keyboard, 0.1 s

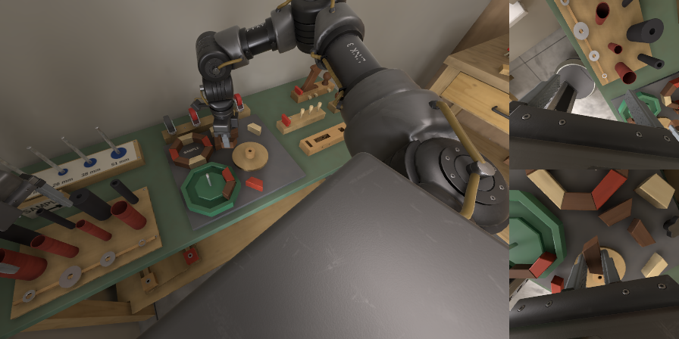R -94 510 483, 1 100 0, 4 0 100, 24. L -386 354 114, 0 100 0, 23 0 97, 110. Camera 1464, 0 82 58, 100 0 0

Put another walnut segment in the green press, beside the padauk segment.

R> a7 s19 e3 x24
